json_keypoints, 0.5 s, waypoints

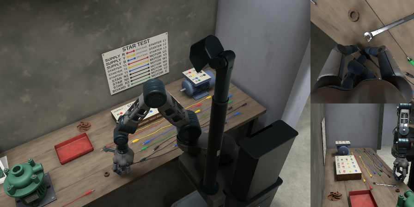R 293 433 810, -1 7 -100, 1 -100 -7, 0, tips 0 -31 162, 24 0 161, 0 -23 98, 2 0 146. Base. Camera -532 624 2006, 67 -32 -67, -49 -87 -7
{"arm": {"points": [294.3, 425.2, 929.4, 293.2, 443.4, 810.3, 293.4, 423.4, 809.0], "thumb": [0.0, -30.9, 161.8], "index": [24.3, 0.0, 161.2], "middle": [0.0, -23.5, 98.4], "ring": [2.1, 0.0, 145.5]}, "base": [0.0, 0.0, 0.000]}

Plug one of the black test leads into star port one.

{"arm": {"points": [294.3, 425.2, 929.3, 293.2, 443.4, 810.3, 293.3, 423.4, 808.9], "thumb": [0.0, -15.5, 157.5], "index": [8.3, 2.0, 155.2], "middle": [0.0, -23.4, 98.9], "ring": [10.8, 1.0, 138.9]}}
